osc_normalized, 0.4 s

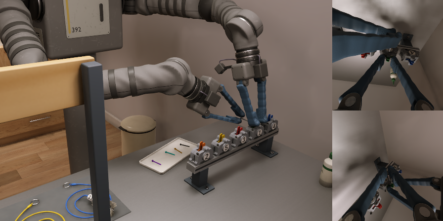R 676 129 113, 37 75 -55, 6 57 82, 4. L 742 125 127, 34 -3 -94, 10 99 0, 18. Camera 1105 -600 477, -65 65 -39, 70 71 3

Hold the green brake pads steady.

[0.042, -0.008, 0.000, 0.000, 0.000, 0.000, 1.00, 0.000, 0.000, 0.000, 0.000, 0.000, 0.000, 0.87]
